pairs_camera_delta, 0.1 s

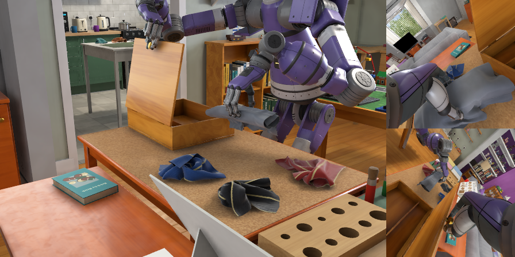R -147 -288 1334, -20 97 16, 56 24 -79, 7, tips 17 31 124, 16 61 125, 7 45 63, -10 43 55. L 141 -54 1176, 1 95 30, 84 -17 51, 60, tips 17 2 124, 21 -74 125, 4 -72 126, -13 -70 122. Base. Camera 1239, -1 -95 -30

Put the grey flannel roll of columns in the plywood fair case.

R: position x=-5 y=+0 z=-3 rotation rx=+0.3 ry=+0.2 rz=-0.3 grip=-7 thumb thumb_x=+3 thumb_y=+26 thumb_z=-10 index index_x=+5 index_y=-27 index_z=-13 middle middle_x=+0 middle_y=+0 middle_z=+0 ring ring_x=+0 ring_y=-1 ring_z=+0 | L: position x=+0 y=-1 z=+0 rotation rx=+0.1 ry=+0.0 rz=-0.1 grip=-15 thumb thumb_x=-1 thumb_y=-24 thumb_z=+0 index index_x=+0 index_y=+12 index_z=-3 middle middle_x=+0 middle_y=+8 middle_z=-2 ring ring_x=+0 ring_y=+3 ring_z=-1
